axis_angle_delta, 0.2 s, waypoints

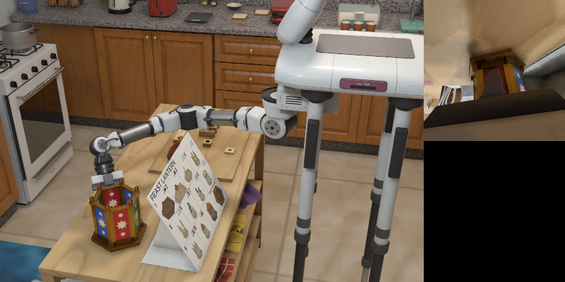R 772 296 61, -35 50 -79, -82 -58 0, 0. Base. Camera 53 1685 1181, 22 -84 -49, -97 -24 -2

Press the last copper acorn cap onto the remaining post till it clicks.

position: 0.5 -0.7 0.2; rotation: 0.78 -0.02 0.62 0.8
base: 0.0 0.0 0.0
